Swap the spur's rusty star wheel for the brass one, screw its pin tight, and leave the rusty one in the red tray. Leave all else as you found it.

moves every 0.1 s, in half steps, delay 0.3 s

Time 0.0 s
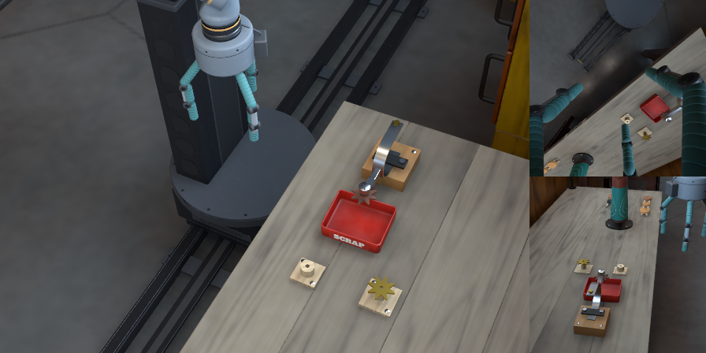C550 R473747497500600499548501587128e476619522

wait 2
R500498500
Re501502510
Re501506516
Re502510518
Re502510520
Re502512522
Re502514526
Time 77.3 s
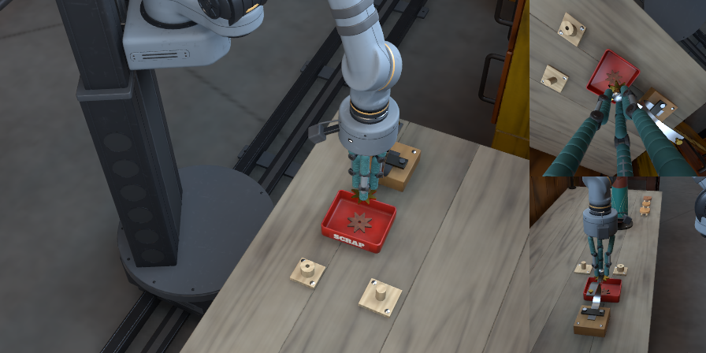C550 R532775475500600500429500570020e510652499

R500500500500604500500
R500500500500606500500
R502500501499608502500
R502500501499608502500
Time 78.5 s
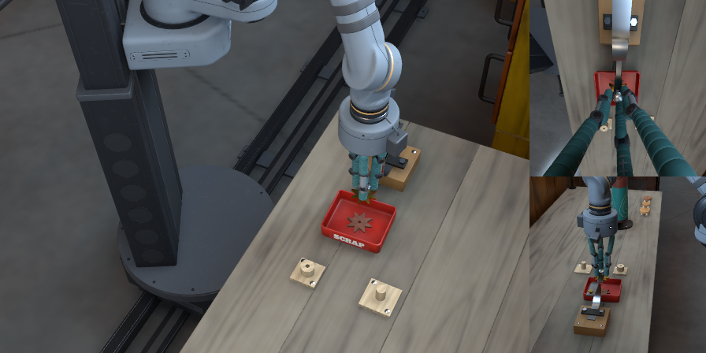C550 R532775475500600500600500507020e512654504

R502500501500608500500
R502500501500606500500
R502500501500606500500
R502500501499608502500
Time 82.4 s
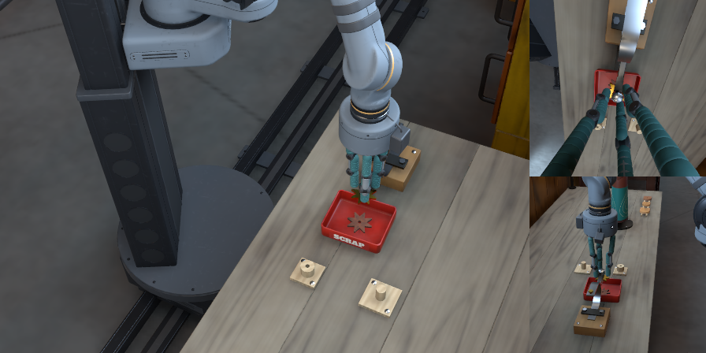C550 R532775475500600499588500548029e512654504

R500500500502394501500
R500500500500394500500
R500500500501392498500
R500500500501398498500
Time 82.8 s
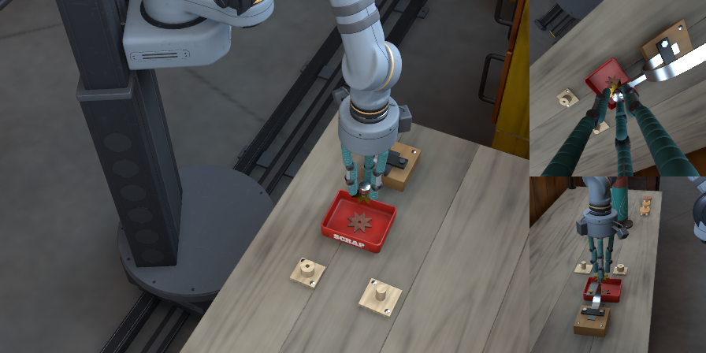C550 R532775475500600500515500599029e511653501

R500500500500414500500
R500500500500434500500
R500500500500462500500
hold
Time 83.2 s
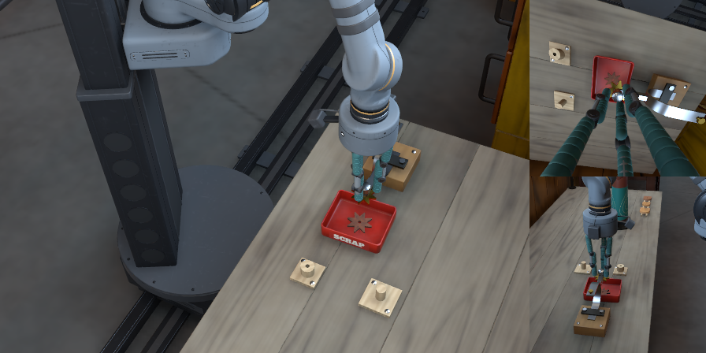C550 R532775475500600500448500586029e510652500

hold
R500500500500502500486
hold
hold
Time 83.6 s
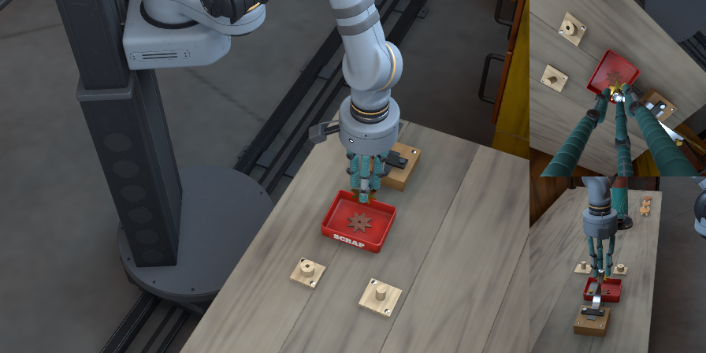C550 R532775475500600500424500565029e510652500

hold
hold
hold
R500500500500500500490
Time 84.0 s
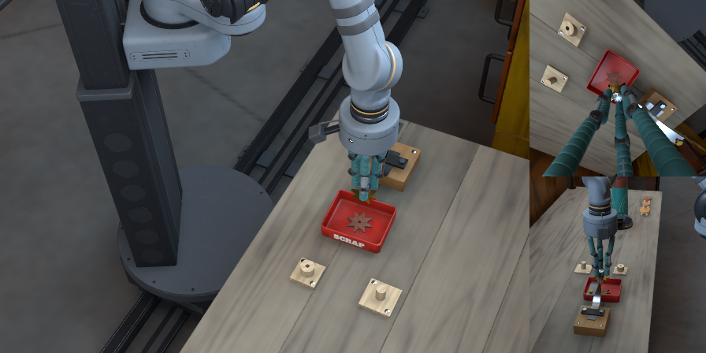C550 R532775475500600500425500566021e510652500

R500500500500516500500
R500500500500544500500
R500500500500572500500
R500500500500592500500
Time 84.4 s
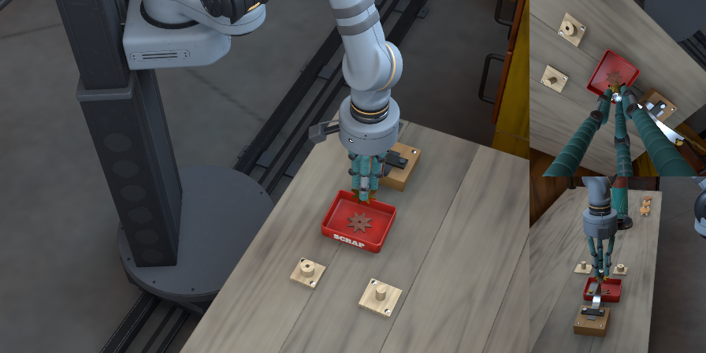C550 R532775475500600500428500569021e510652500

R502500501500604500500
R502500501500608500500
R502500501500606500500
R502500501500606500500
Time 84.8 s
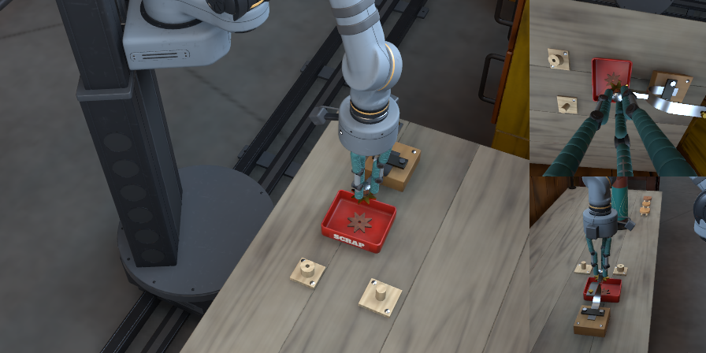C550 R532775475500600500485500599020e511653501

R502500501500606500500
R502500501500608500500
R502500501501608503500
R502500501501606503500
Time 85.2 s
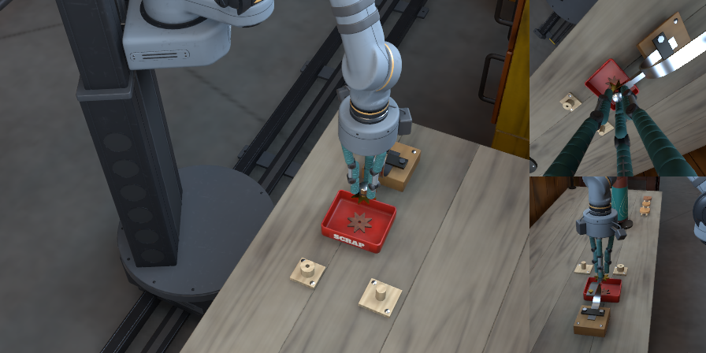C550 R532775475500600500552500585020e511653502

R502500501500606500500
R502500501500606500500
R502500501499608502500
R502500501499608502500
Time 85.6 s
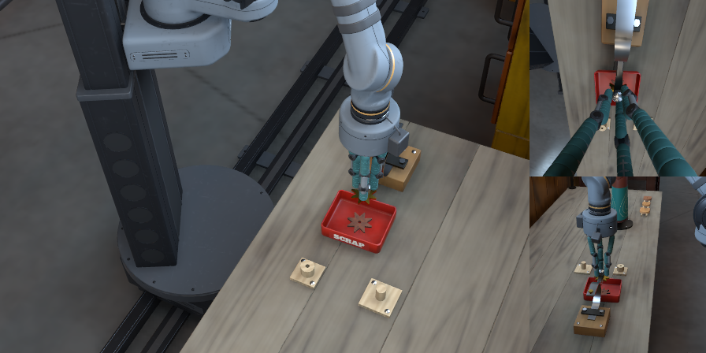C550 R532775475500600500598500521020e512654504

R502500501499606502500
R504500502500606500500
R504500502500608500500
R504500502499606502500
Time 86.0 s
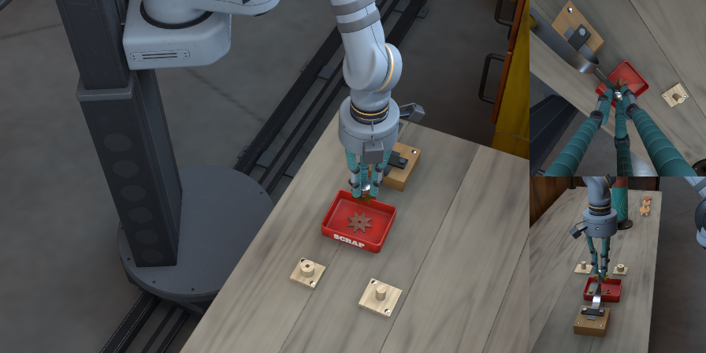C550 R532775475500600500583500444020e512655506

R504500502500606500500
R504500502500606500500
R504500502502596501500
R504500502500580500500
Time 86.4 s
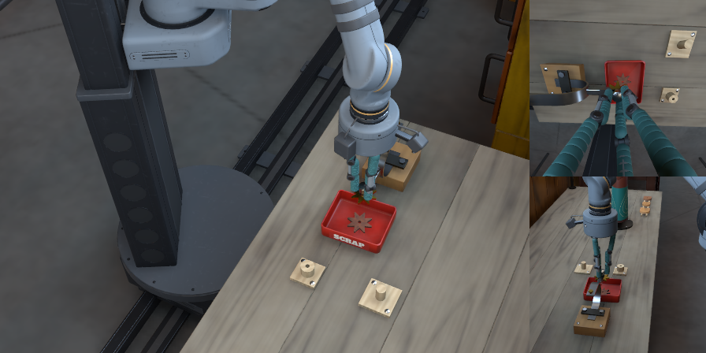C550 R532775475500600500517500401020e513656508

R504500502500552500500
R504500502500522500500
hold
hold
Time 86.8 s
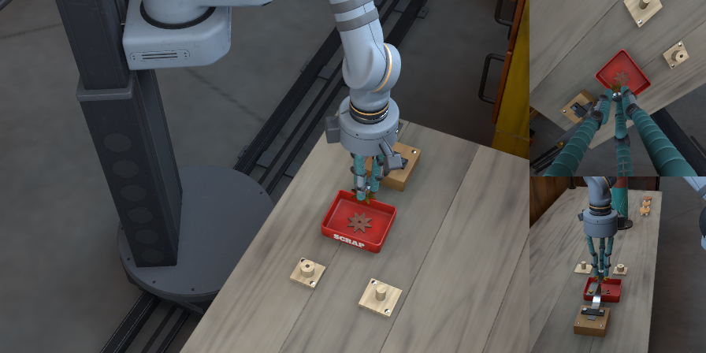C550 R532775475500600500450500413020e512658509

R500500500500500500500
hold
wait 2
R502500501500498500510
R500500500500500500509
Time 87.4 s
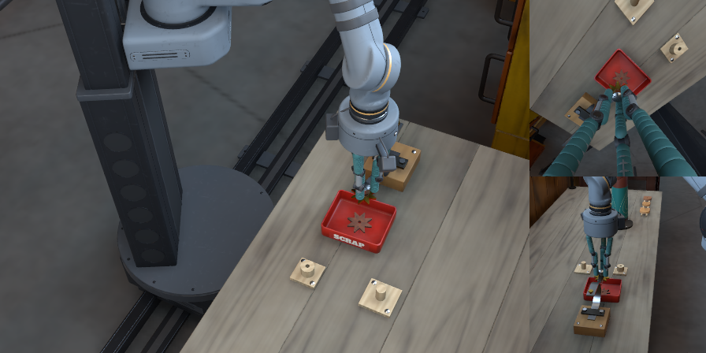C550 R532775475500600500447500415020e512658510

R500500500500500500500
R500500500
R500500500500496500500
R502500501500474500500
R502500501500446500500
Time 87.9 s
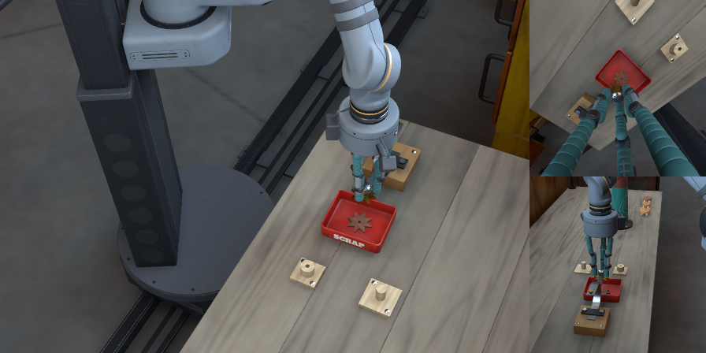C550 R532775475500600500447500415030e512658510

R502500501500420500500
R501500498501402498500
R501500498501394498500
R500500500500392500500
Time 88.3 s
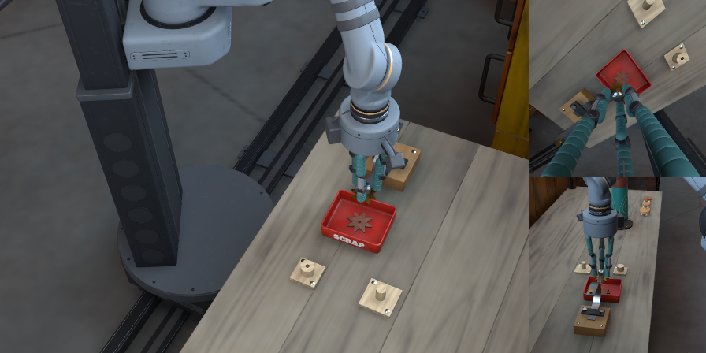C550 R532775475500600500466500406029e513657509

R500498500500392500500
R500498500501392498500
R498500499501392498500
R498500499501392498500
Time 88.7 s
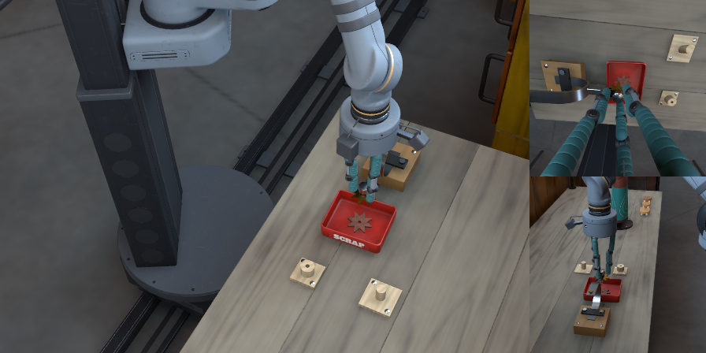C550 R532775475500600500541500409029e513656508

R500500500500392500500
R500500500500392500500
R499500502501392498500
R500500500501392498500
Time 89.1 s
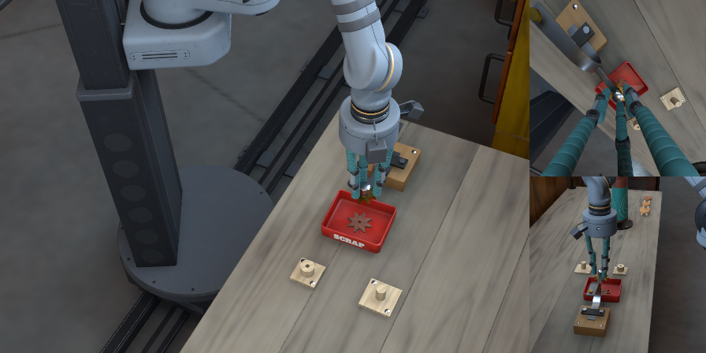C550 R532775475500600500597500478029e512655505

R500500500500392500500
R500500500500392500500
R500500500501392498500
R498500499503392499500
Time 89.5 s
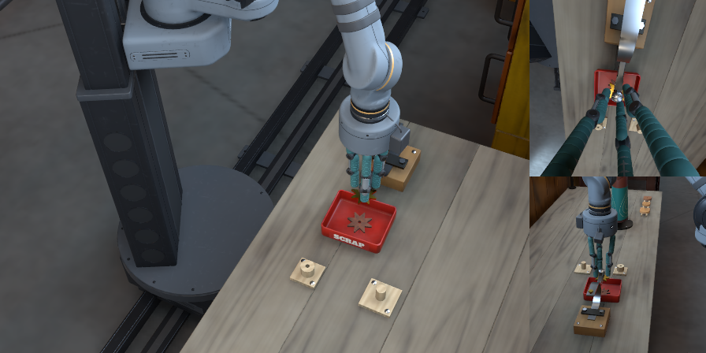C550 R532775475500600500588500547029e512654504

R498500499500392500500
R500500500500392500500
R500500500500392500500
R500500500501392498500
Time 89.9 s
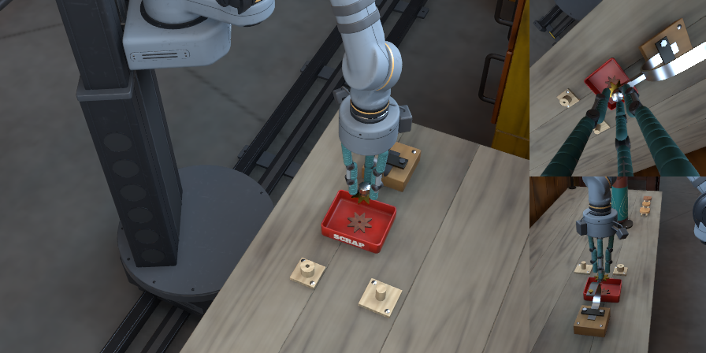C550 R532775475500600500516500599029e511653502

R500500500501392498500
R500500500500394500500
R500500500500408500500
R500500500500428500500
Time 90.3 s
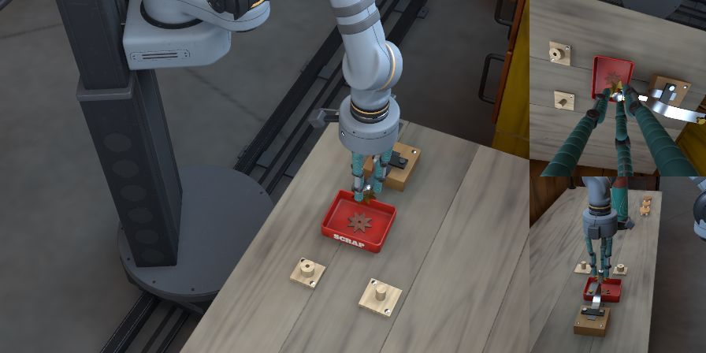C550 R532775475500600500447500585029e511652500

R500500500500458500500
hold
hold
R500500500500500500483
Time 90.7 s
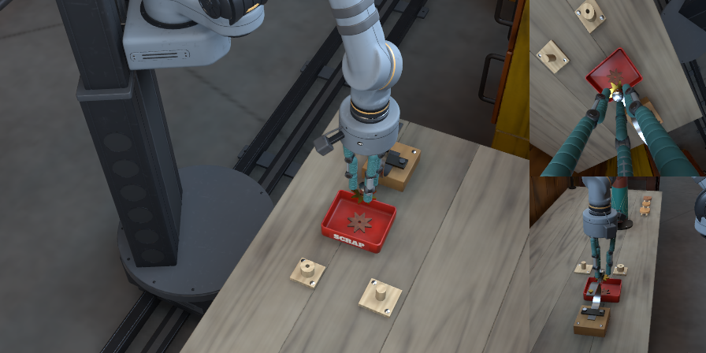C550 R532775475500600499405500532029e510652499

hold
hold
hold
hold
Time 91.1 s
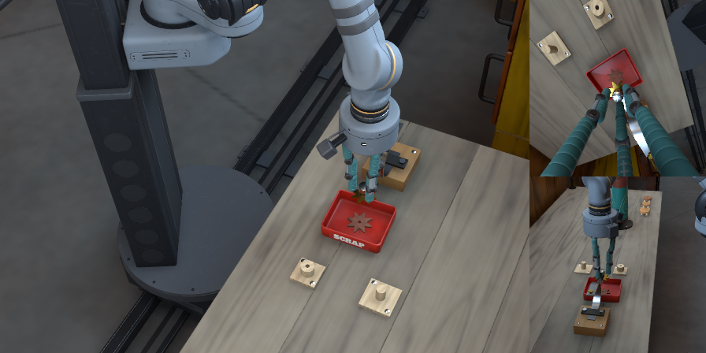C550 R532775475500600499403500526027e510652499

hold
hold
R500500500500500500490
R500500500500504500500
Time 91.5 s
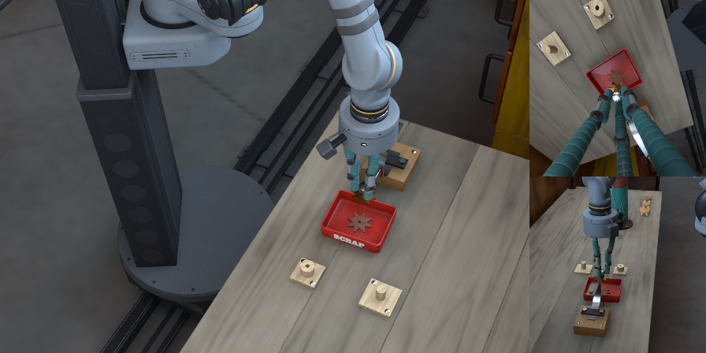C550 R532775475500600499403500526020e510652499

R500500500500526500500
R500500500500552500500
R500500500500576500500
R500500500500592500500
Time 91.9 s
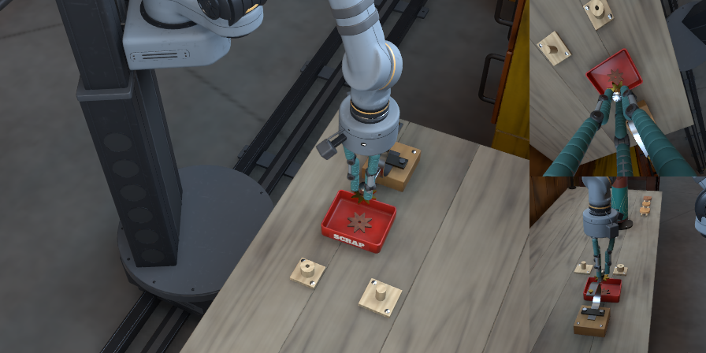C550 R532775475500600499404500527020e510652499

R502500501500598500500
R502500501500600500500
R502500501500600500500
R502500501500600500500
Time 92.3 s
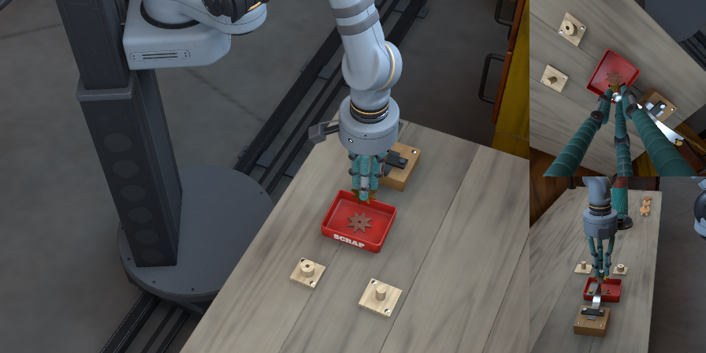C550 R532775475500600500431500572020e510652500

R502500501500600500500
R502500501502600501500
R502500501502600501500
R502500501499600502500
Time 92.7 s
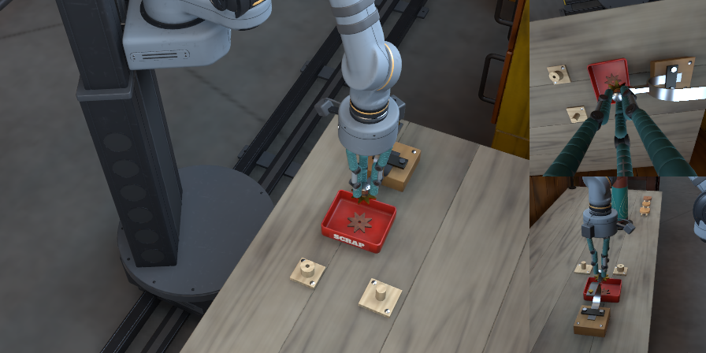C550 R532775475500600499499501600020e511653501

R502500501499600502500
R502500501500600500500
R502500501500600500500
R502500501500600500500
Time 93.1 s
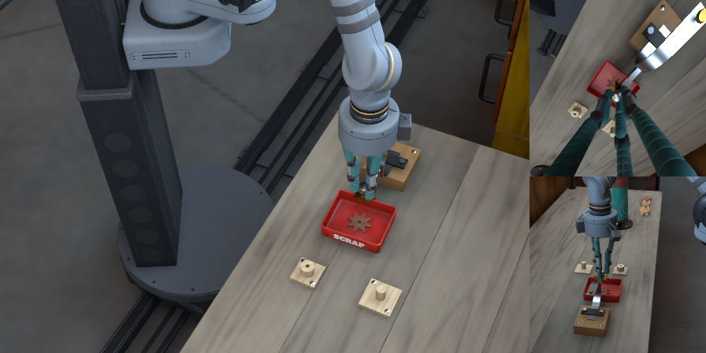C550 R532775475500600500568500573020e512654503

R502500501500600500500
R502500501500600500500
R502500501500600500500
R502500501501600503500
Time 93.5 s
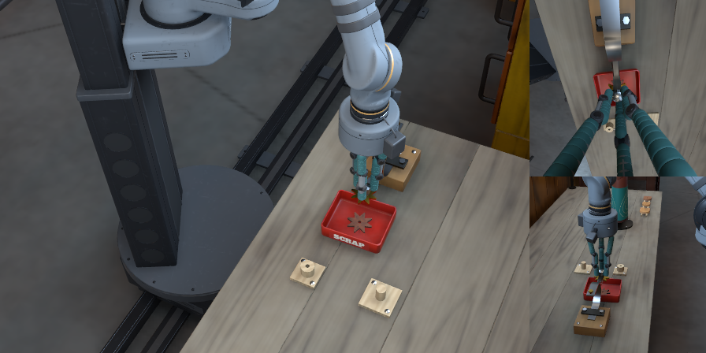C550 R532775475500600500600500506020e512654505

R502500501501600503500
R502500501500600500500
R502500501500588500500
R504500502500572500500
